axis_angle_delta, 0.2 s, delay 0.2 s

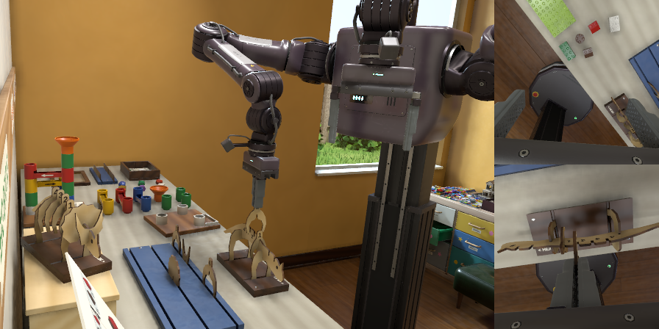R 330 -177 194, 0 0 -100, -39 -92 0, 3. L 442 158 413, -1 0 -100, 50 -87 0, 110. Camera 1110 506 512, -71 -67 -21, -69 72 7

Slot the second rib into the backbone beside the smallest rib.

right position: -0.1 -0.1 -2.9; rotation: -0.07 -0.12 0.99 3.0; gripper: 0.0
left position: 0.0 0.0 0.0
